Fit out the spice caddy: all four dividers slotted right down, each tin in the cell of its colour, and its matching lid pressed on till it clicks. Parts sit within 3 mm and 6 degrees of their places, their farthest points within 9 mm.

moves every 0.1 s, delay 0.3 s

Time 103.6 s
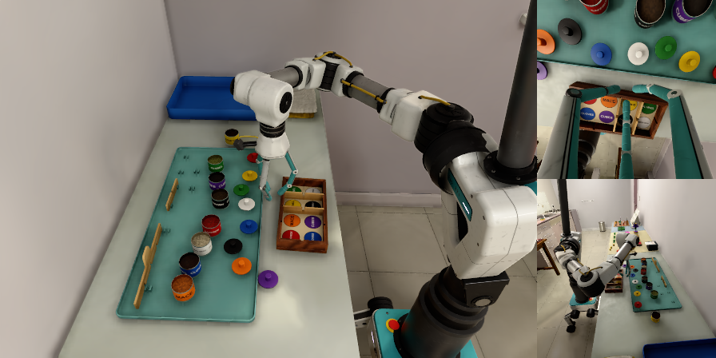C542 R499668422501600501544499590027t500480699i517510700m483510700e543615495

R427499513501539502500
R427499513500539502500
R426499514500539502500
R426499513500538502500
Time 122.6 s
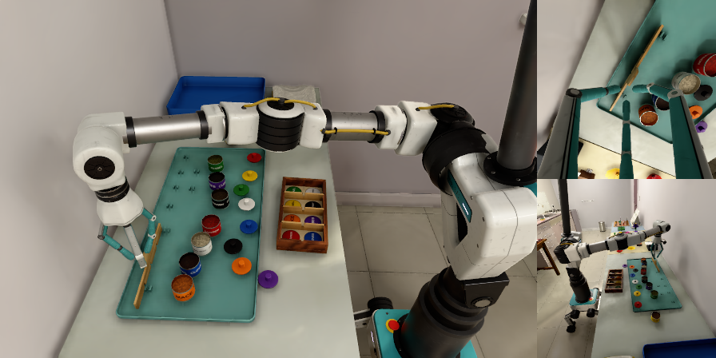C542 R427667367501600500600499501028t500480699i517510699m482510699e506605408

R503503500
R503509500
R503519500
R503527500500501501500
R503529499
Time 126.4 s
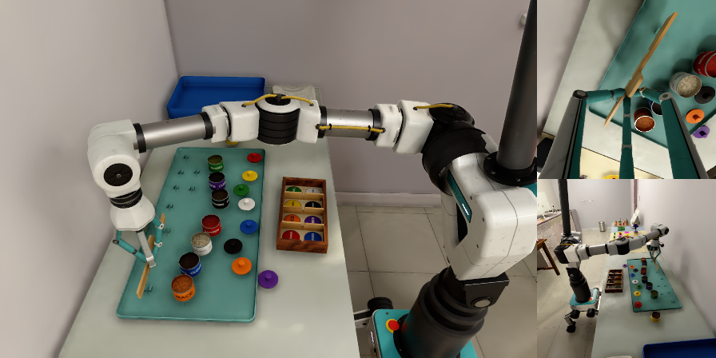C542 R432671369500600500600500500000t500491698i503503698m497503698e505607422

R570495529501502498500
R571498529501502498500
R571499529500502498500
R571500528500502498500
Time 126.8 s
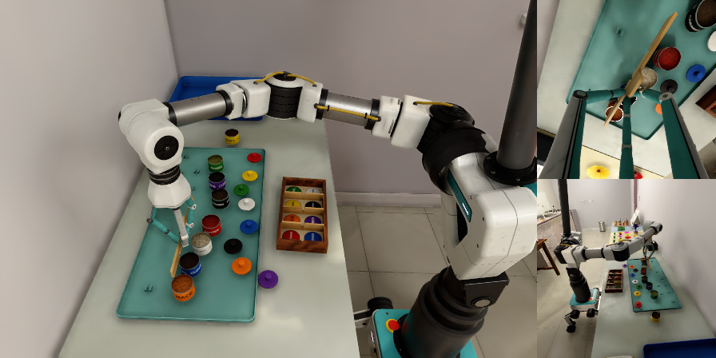C542 R452665378499600501600501499000t500491698i503503698m497503698e509606445

R570500529500503498500
R570499528
R570499529501502498500
R570499529501502499500
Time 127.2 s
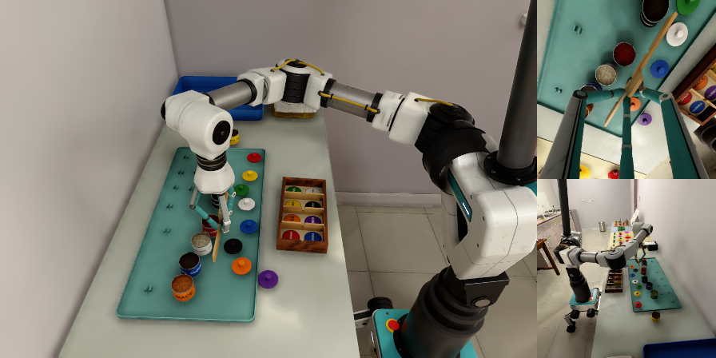C542 R474664388500600501600500496000t500491698i503503698m497503698e517607464

R570500529501502498500
R569500528501502499500e536502539
R567502527e537502537
R558505523501501499500e534503532
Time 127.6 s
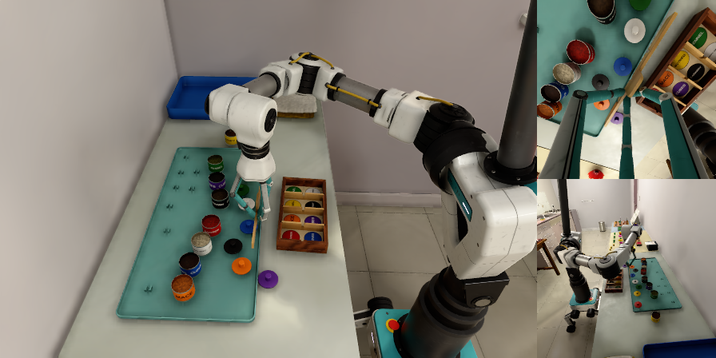C542 R493664397500600501600500494000t500491698i503503698m497503698e526608478

R547509519e529505525
R530512511
R516514505
R506510501
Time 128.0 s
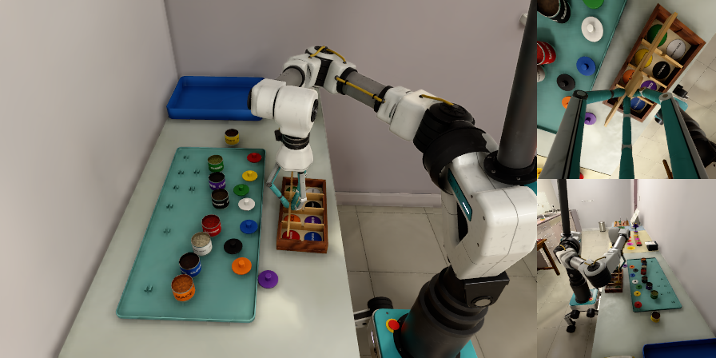C542 R517665407500600502600500492000t500491698i503503698m497503698e537609490

R502505500500500499500
R501501499
hold
hold
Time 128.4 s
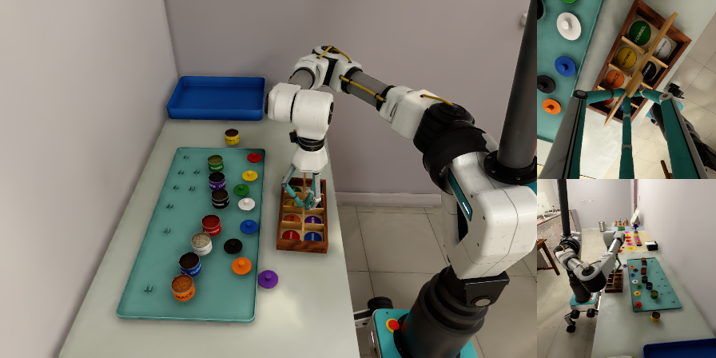C542 R524669411501600502600499492000t500491698i503503698m497503698e541610494

hold
hold
R499498498
hold
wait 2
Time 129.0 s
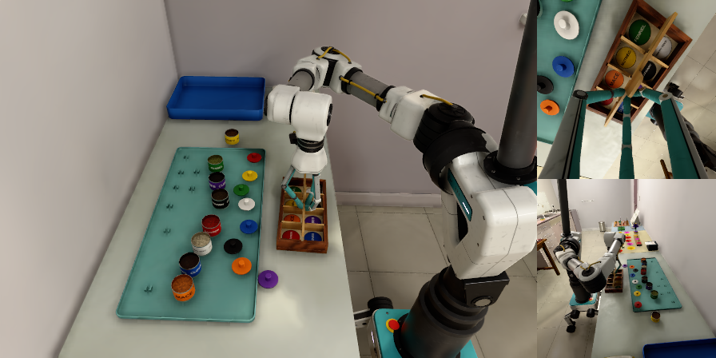C542 R524670411502600502600498492000t500491698i503503698m497503698e542611494

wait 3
R501499499
hold
hold
R502502499
R503504499501499499500
R505506498
R505506498
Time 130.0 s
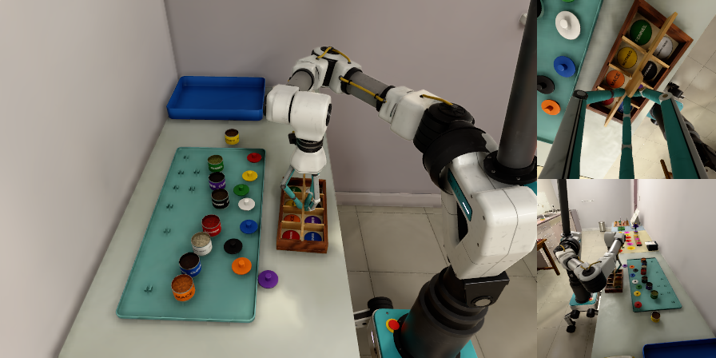C542 R524670410502600502600498492000t500491698i503503698m497503698e541611494

R504505498
R502504499
R501503499
R500502499
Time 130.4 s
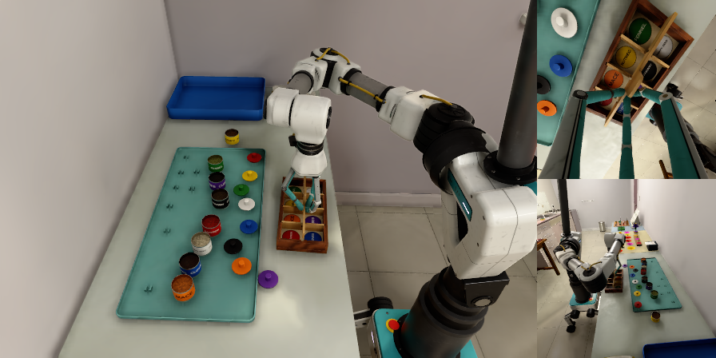C542 R525672410503600503600498493000t500491698i503503698m497503698e541612494

hold
hold
hold
R500501499500499500500
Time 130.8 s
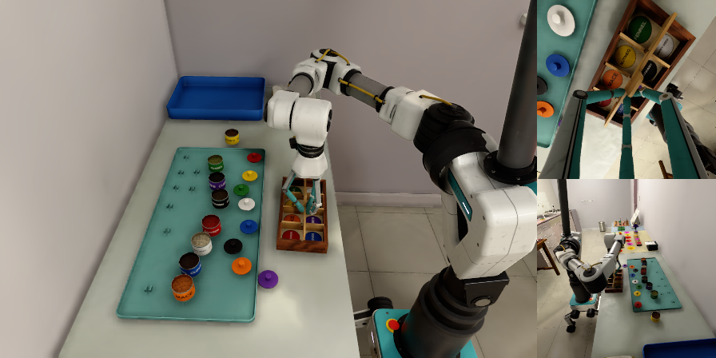C542 R525673410503600503600497493000t500491698i503503698m497503698e541612494

R499501499
R499501499500500500500
R498501499
hold
R498501499
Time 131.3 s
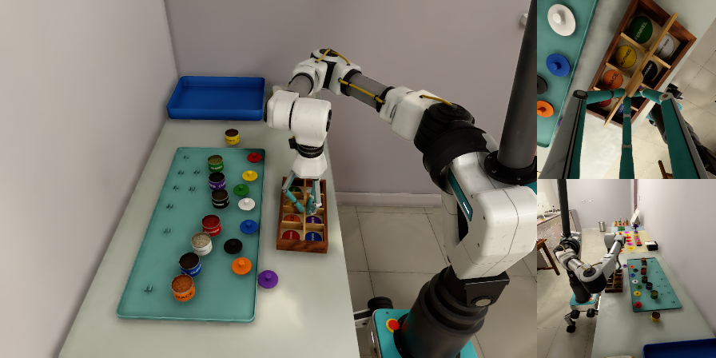C542 R525673410503600503600497493000t500492698i503503698m497503698e541612494

R499500499
hold
R499500499500501500500
hold
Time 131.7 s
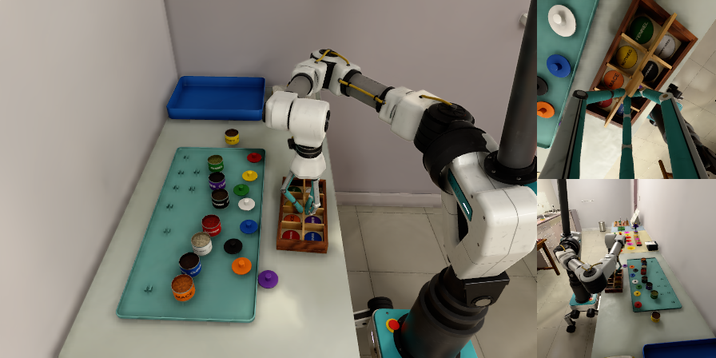C542 R524673410503600503600497493000t500492698i503503698m497503698e541613494

hold
R500499499500501501500
R501499499
hold
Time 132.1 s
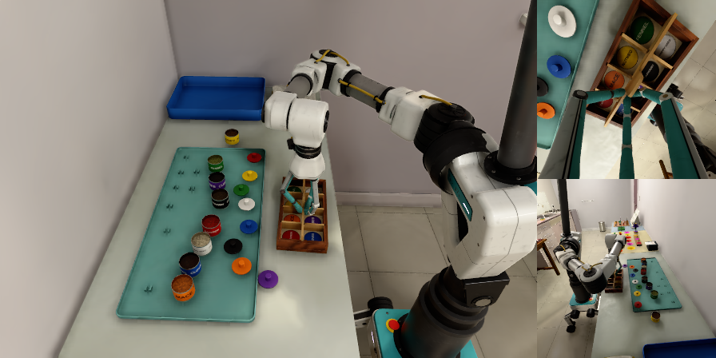C542 R524674410503600503600497492000t500492698i503503698m497503698e541613494

hold
hold
hold
R501499499
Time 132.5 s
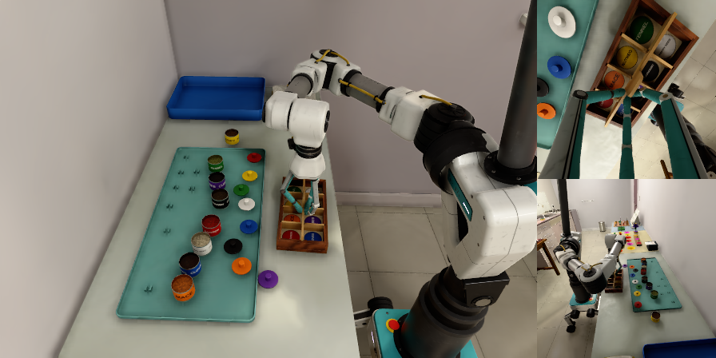C542 R524674410503600502600498491000t500492698i503503698m497503698e541613494

R501500500
R501502500
R501504500
R501505499
R501504499
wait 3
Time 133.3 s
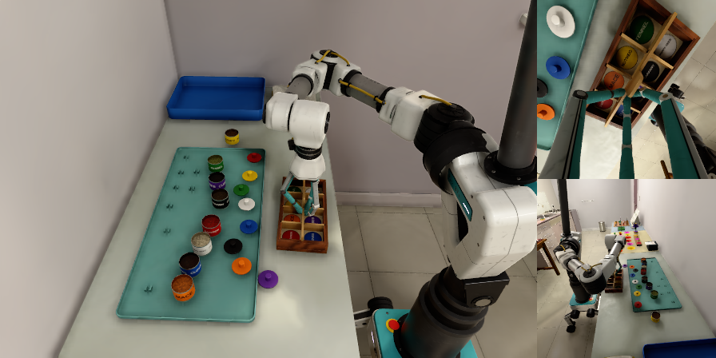C542 R524675410503600502600498492000t500492698i503503698m497503698e541613494

hold
R501502499
R501503499
R501505499
R501506499
R501507499
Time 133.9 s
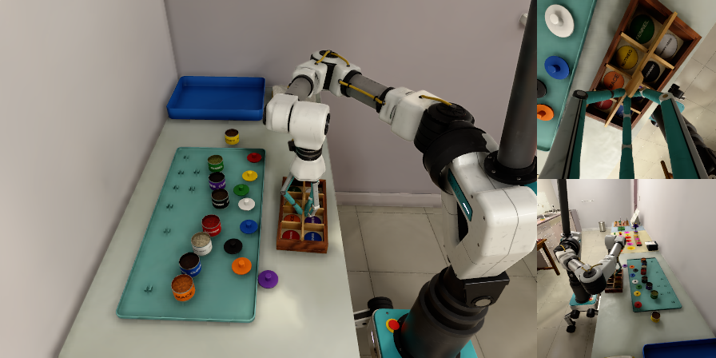C542 R524675410502600502600498492000t500492698i503503698m497503698e541614494

R501507499
R501506499
R501507499
R501508499
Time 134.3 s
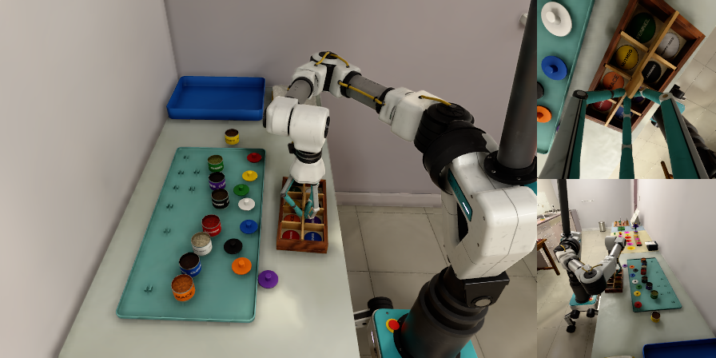C542 R524678410503600503600498492000t500492698i503503698m497503698e541615494

R501509499
R501509499
R501509499
R500499499
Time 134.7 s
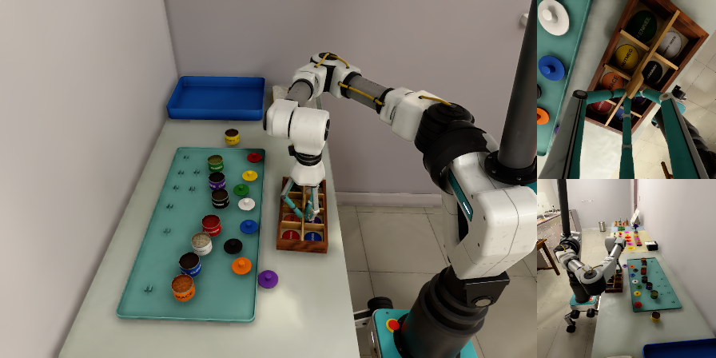C542 R524679410502600503600498491000t500492697i503503698m497503698e541615494

R501498499
R501498499
hold
hold
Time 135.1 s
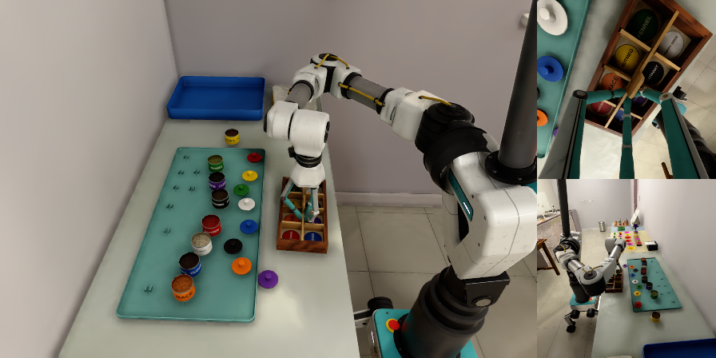C542 R524680410502600502600498491000t500492697i503504698m497504698e542616494

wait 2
Rt500525489i468480480m531480480
Rt500510496i486490492m513491492
Rt500495501i506502499m494502499
Rt500490502i512505501m488505501
Rt500490503
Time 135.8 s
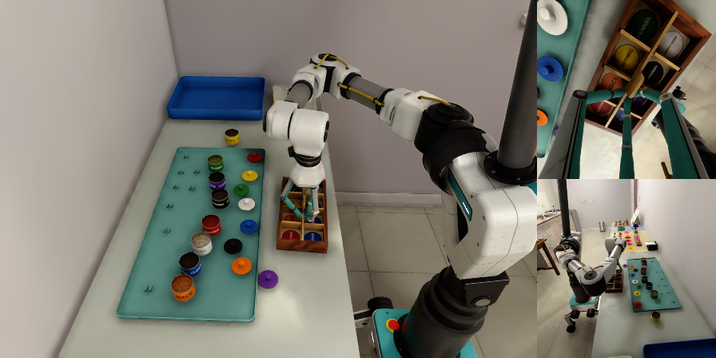C542 R524680410502600503600498492000t500492697i503504698m497504698e541616494

Rt500493502m492504502
Rt500499500
Ri503502501m495502501
R501498499i504502501
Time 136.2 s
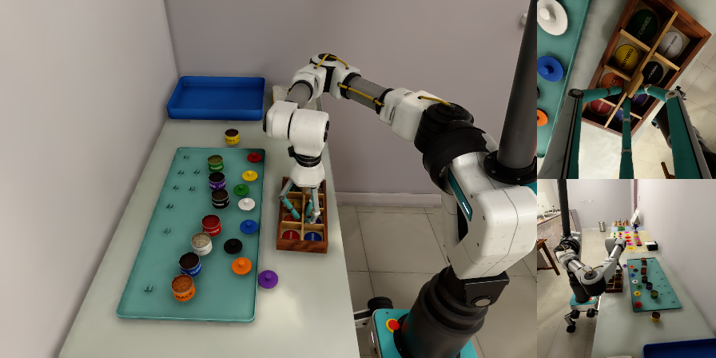C542 R524680410502600503600498492019t500482700i513508699m488507699e541616494

Rm494502501
R501497499m494502502
R501497499i504501501m494502502
R501497499i504501501
R501497498i504501501m495501501
R501497498m495501501
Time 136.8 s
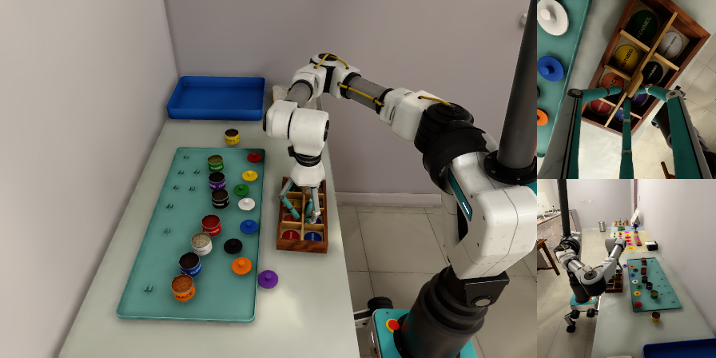C542 R524680410503600502600498492021t500482699i514509699m486509699e541616494

hold
hold
hold
R501493499t500496500i506502501m492503501
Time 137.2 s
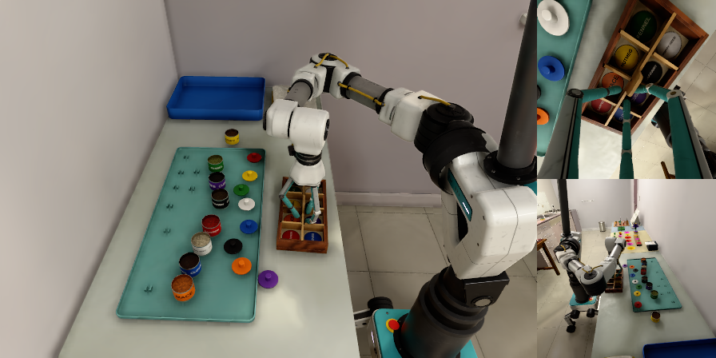C542 R524679410503600502600498492023t500482699i516509700m485509700e541615494

R501485499t500491500i512506500m486506500
R501473499t500486500i518510500m480510500
R500465499t500486500i522512499m476512499
R493467498i508505499m488507499
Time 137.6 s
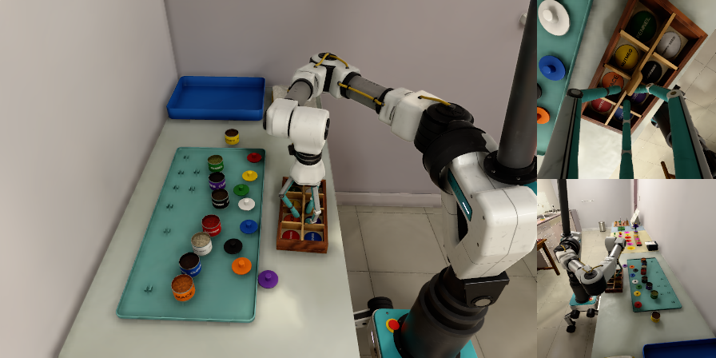C542 R524678410502600502600498492027t500480699i517510700m483510700e541615494

R483473497i499500500m501500500
R467483495500499500500m507497500
R451490493t500499500m507497500e486496488
R440495493500498501500
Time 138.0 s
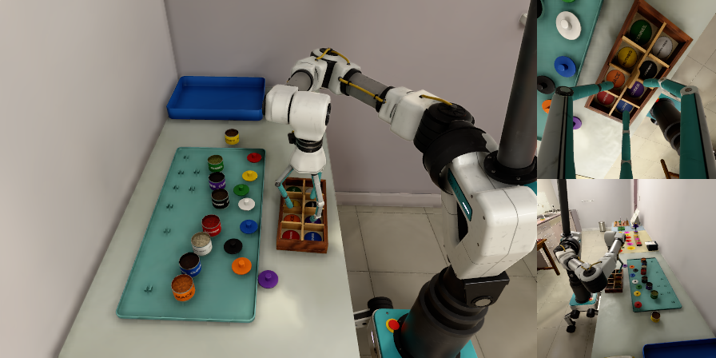C542 R523668410502600502600498491070t500464699i537521699m460522699e541612493

R434498492499498501500
R432499492499498501500i499500500
R431500492499498502500
R431499492499498502500
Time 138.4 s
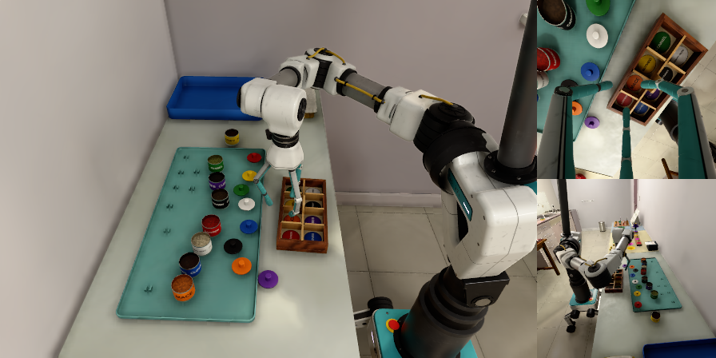C542 R507665408503600502600498493062t500463699i533519700m468519699e536610489

R431500491499497502500
R432502491
R436506492500498502500e478499471
R449511494
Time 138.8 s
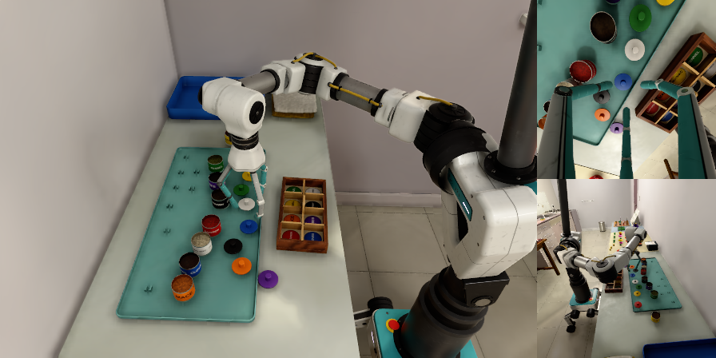C542 R485665405502600501600498495061t500463699i532519700m468519699e528610481

R465515496
R481513497
R492509498
hold
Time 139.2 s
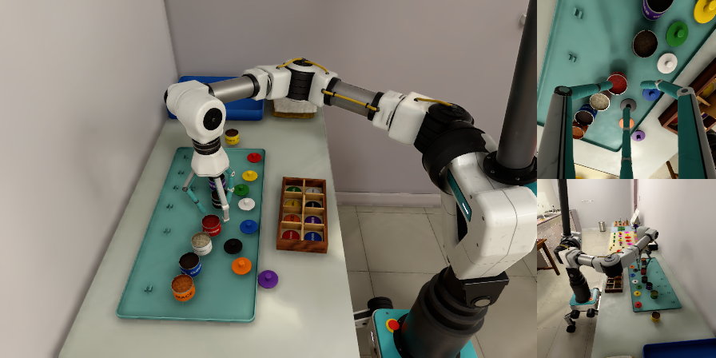C542 R465668403502600500600498497061t500463699i532519700m468519699e521610471

R500502499
hold
hold
hold
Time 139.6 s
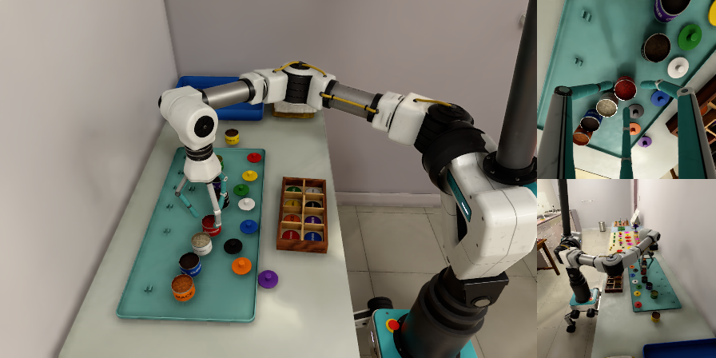C542 R462671403501600500600499498061t500463699i532519700m468519699e519611469

hold
R501502499
R501506498
R501511498500500501500
R500513498
R500513499
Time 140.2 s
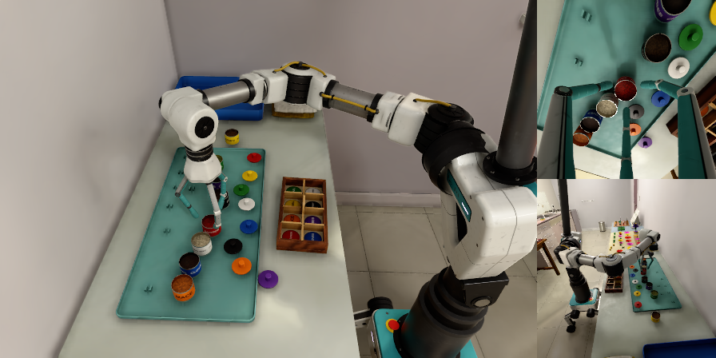C542 R462672403500600500600500497061t500463699i532519700m468519699e519611469

R500510499
R501506499
hold
hold
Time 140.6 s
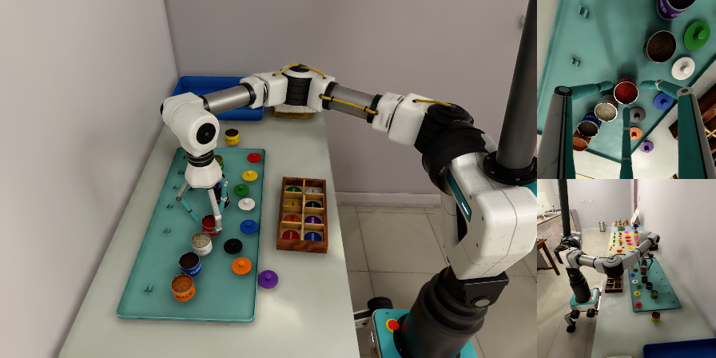C542 R462676402500600500600500497061t500463699i532519700m468519699e519613469

hold
Rt500503500i498498500m502499500
Rt500505500i496497500m504498500
Ri496497500
Rt500505500i495497500m504498500
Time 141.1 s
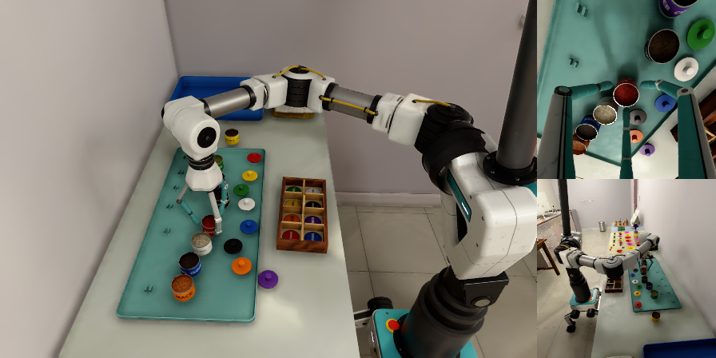C542 R462678402500600500600500497061t500463699i532519700m468519699e519614470

Rt500505500i495497500m504498500
Rt500505500i495497500m504498500
Rt500505500i495497500m504498500
Rt500501500i498499499m501499500
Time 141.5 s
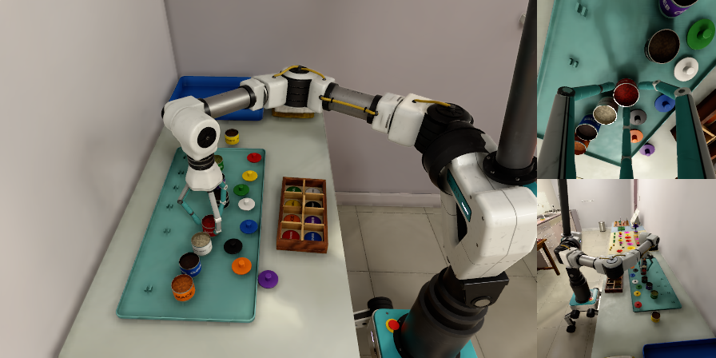C542 R462678402500600500600500497051t500468699i528516700m472517699e519614470

Rt500508498i489494497m510494498
Rt500515495i480489493m519489494
R501498499t500520494i475485491m525485491
R501492499
R502484499
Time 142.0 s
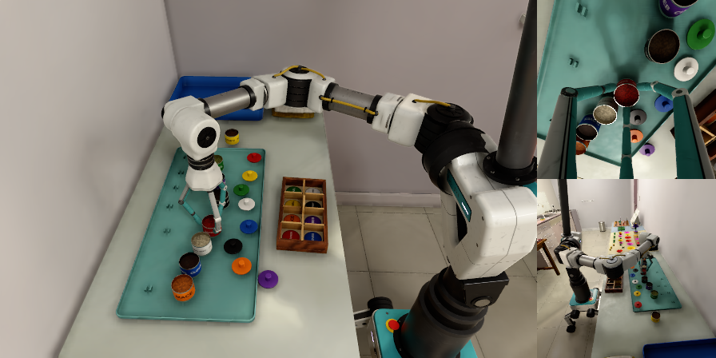C542 R462678402500600500600500497044t500472700i524514700m474515700e519614470

R507468498
R516455497i475485491
R530448495500500499500
R546450494e511478513
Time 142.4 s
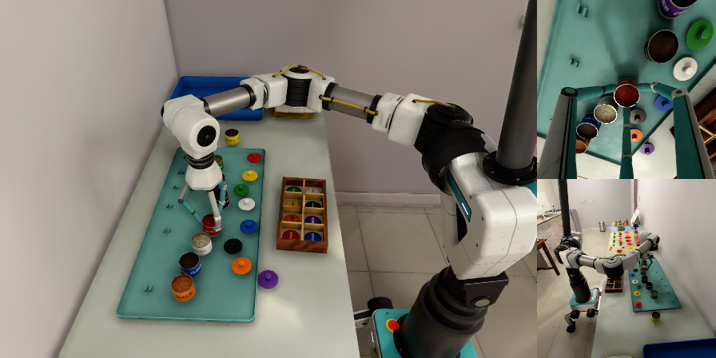C542 R462677402500600500600500497042t500474699i523514699m475515699e519613470

R559461493e516475518
R569473492500500499500e519479522
R574485491e518487521
R576494490500500498500e516495519
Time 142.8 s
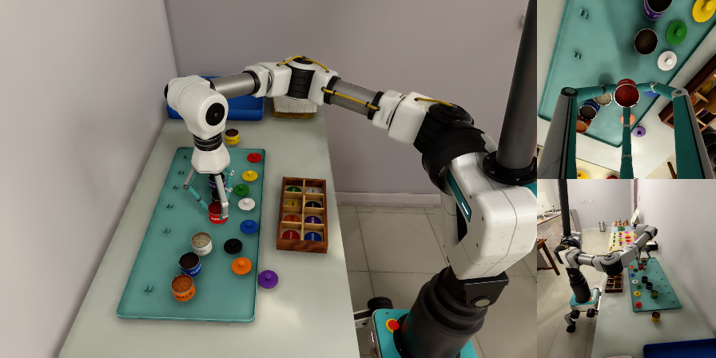C542 R469662401500600500600500497042t500474699i523514699m475515699e521607471

R576499490
R573502490500500498500
R560506492
R544511494
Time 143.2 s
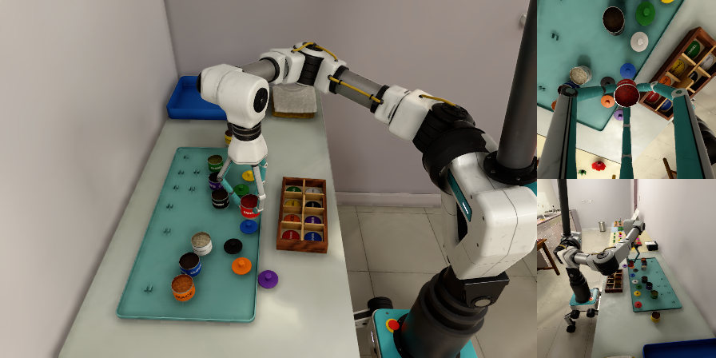C542 R491655399500600500600500497042t500474699i523514699m475515699e527601478

R526511496
R513508498
hold
R502501499500500499500t500517495m525486491
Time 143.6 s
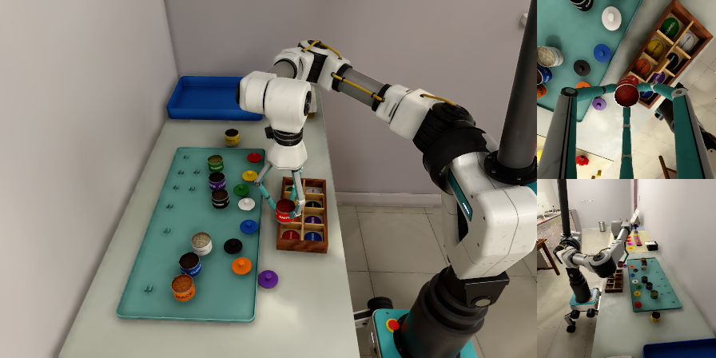C542 R511657397501600500600499497041t500474699i523514699m475515699e529602481

hold
hold
hold
R501504499
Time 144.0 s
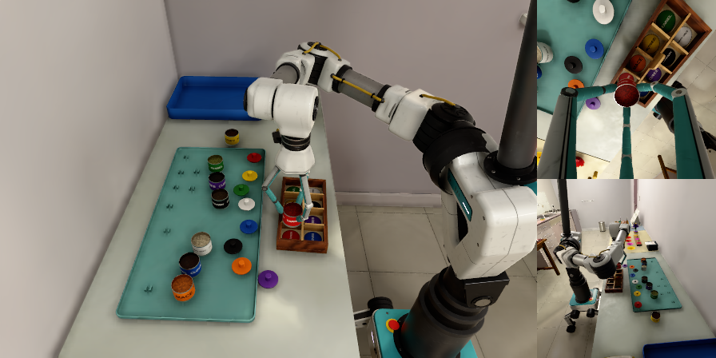C542 R515659397502600500600498497041t500474699i523514699m475515699e530603482

R501510499
R501522500
R501531500
R501535500
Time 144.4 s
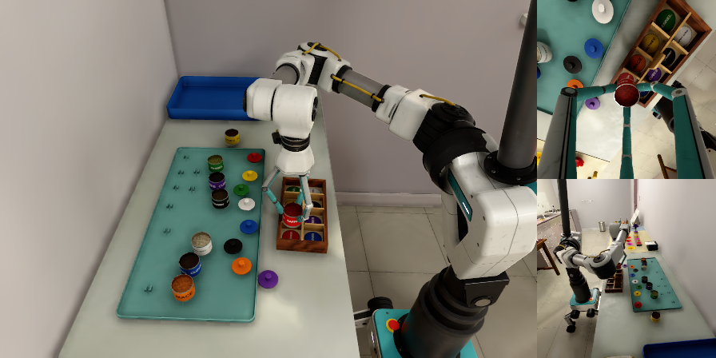C542 R515660397502600500600498497041t500474699i523514699m476515699e530603482

R501532500
R501525499e503511505
R501517499
R501509499
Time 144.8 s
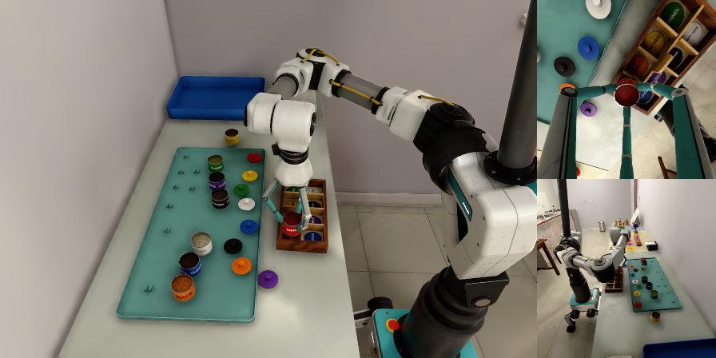C542 R515670397502600500600498497041t500474699i523514699m476515699e530608483

hold
hold
hold
Rt500513497i481489494m518489494
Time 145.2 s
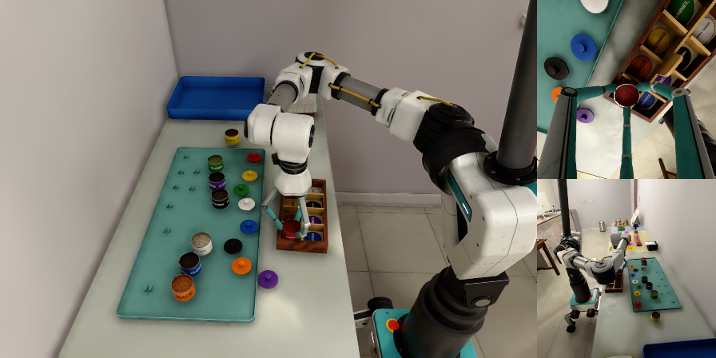C542 R515676397502600500600498497041t500474699i523514699m476515699e530610483

Rt500504499i493496498m506496498
Rt500499500i501500500m499500500
Rt500499500i501501500m499501500
Rt500498500i502501500m499501500
Rt500498500i502501500m499501500
Rt500494500i505503500m495502500
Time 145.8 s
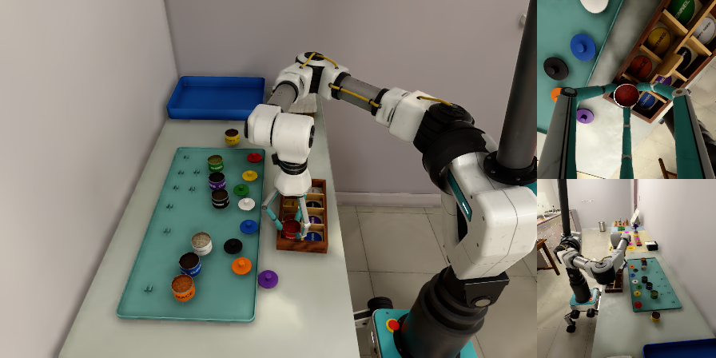C542 R515676397502600500600498497045t500472699i525514700m474516699e530610483

Rt500494500i505503500
Rm497501500
Rt500498501
R501498499
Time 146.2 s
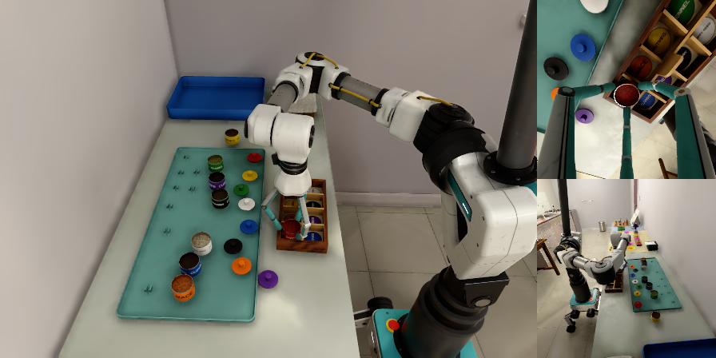C542 R515676397502600500600498497053t500468699i529517700m471517699e530610483

R500493499
R498487498
R488480493500497500500
R475477488500493500500
R459480481500485501500
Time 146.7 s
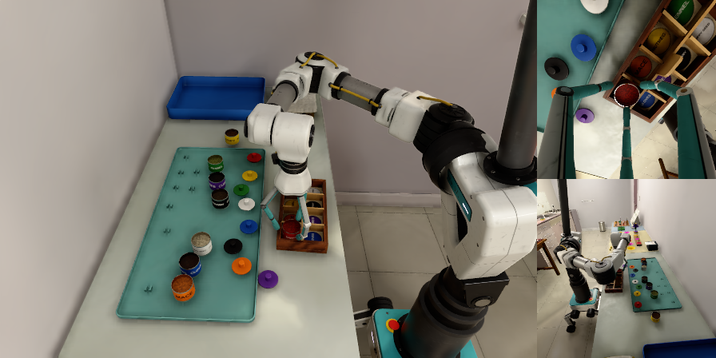C542 R514675397502600500600498497058t500465700i531518700m469518699e530610483

R447486477500478501500
R440492474500473501500
R437496473500471501500
R437498473499470501500e477499463
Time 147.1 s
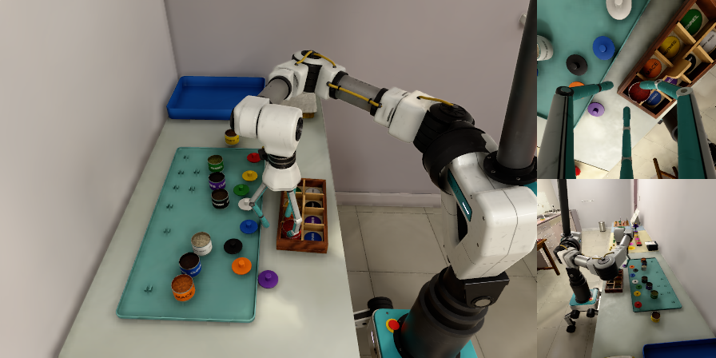C542 R506669393502600500600498507058t500465700i531518700m469518699e527608479

R437499473499469502500
R436499473499469502500
R436500473500469502500
R437501473500471502500
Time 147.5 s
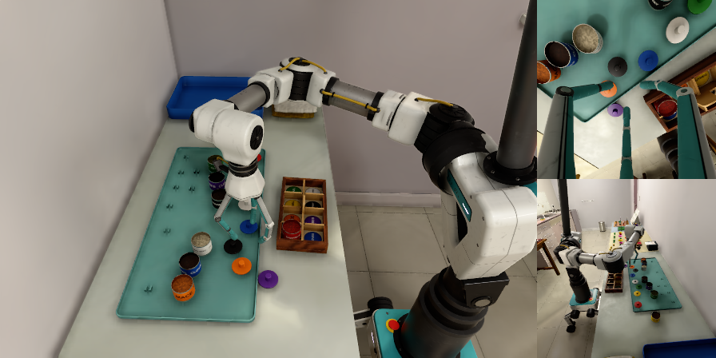C542 R486668385503600500592498538058t500465700i531518700m469518699e518607467

R441503475500475502500
R452506479500482502500
R464509485
R479509491
